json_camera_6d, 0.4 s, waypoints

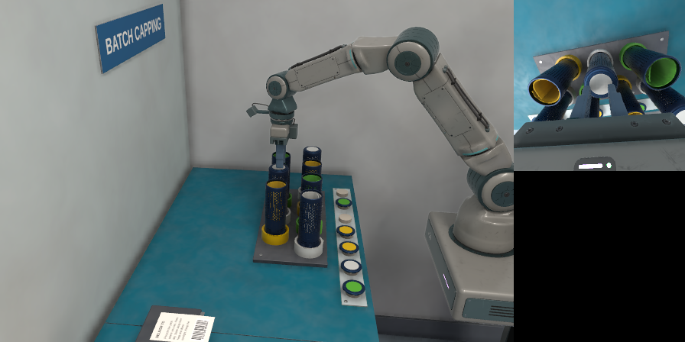R 69 -28 1327, 0 91 42, 20 -42 89, 26. Base. Camera 756, 0 -90 -43
{"arm": {"position": [0.069, -0.028, 1.327], "rotation": [-0.980, -0.085, 0.182, 0.201, -0.416, 0.887], "gripper": 0.026}, "base": [0.000, 0.000, 0.000]}

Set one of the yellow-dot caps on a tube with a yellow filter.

{"arm": {"position": [0.135, -0.022, 1.271], "rotation": [-0.980, -0.087, 0.181, 0.201, -0.416, 0.887], "gripper": 0.060}, "base": [0.000, 0.000, 0.001]}
